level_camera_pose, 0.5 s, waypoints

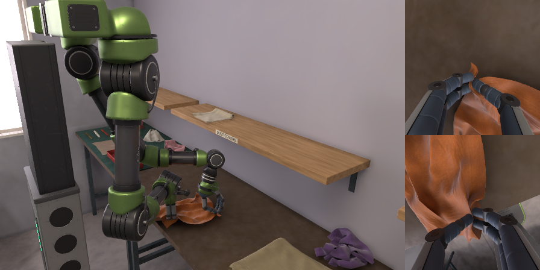R -132 763 1155, 1 99 14, 17 14 -97, 0, tips 0 -7 143, 12 8 145, -12 7 145. L 58 763 1193, 29 96 3, -86 27 -44, 0, tips 0 7 143, 12 -7 145, -12 -7 145. Base. Camera 1607, 0 33 94, 100 0 0
R467691539501599514517514403000t500500500i500500500m500500500 L515691548529596503414527456000t500500500i500500500m500500500 B500500500

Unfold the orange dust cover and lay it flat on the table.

R469685534506599513529510405000t500510495i500491496m500493497 L514684554536593506426532441000t500491496i500508496m500509496
